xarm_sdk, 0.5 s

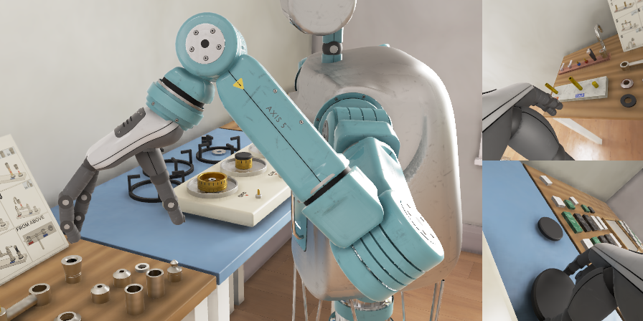R 54 -776 20, 0 0 -100, -5 -100 0, 48, tips 15 4 125, 15 92 126, 6 44 68. L 389 487 342, 0 0 -100, -97 -25 0, 96, tips 15 12 123, 21 -106 124, 4 -106 125. Base. Camera 250 1107 628, 1 -95 -33, -100 0 -2
right.set_servo_cartesian([53.8, -776.4, 20.5, 179.9, 0.0, -2.7])
right.set_gripper_position(429)
right.move_thumb(15.3, 4.4, 124.6)
right.move_index(15.5, 92.1, 126.0)
right.move_middle(6.4, 43.6, 67.6)
left.set_servo_cartesian([389.0, 487.3, 341.6, -180.0, -0.1, -75.6])
left.set_gripper_position(850)
left.move_thumb(15.2, 12.0, 123.1)
left.move_index(21.2, -105.7, 124.2)
left.move_middle(4.1, -106.2, 125.3)
base.move(0.0, 0.0, 0.0)

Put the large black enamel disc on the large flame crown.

right.set_servo_cartesian([73.6, -747.2, 83.9, 179.9, 0.0, 8.3])
right.set_gripper_position(299)
right.move_thumb(15.6, 16.6, 124.4)
right.move_index(15.9, 79.7, 126.8)
right.move_middle(6.4, 43.6, 63.9)
left.set_servo_cartesian([388.9, 487.8, 341.7, -180.0, -0.1, -75.6])
base.move(-0.1, -0.1, 0.0)
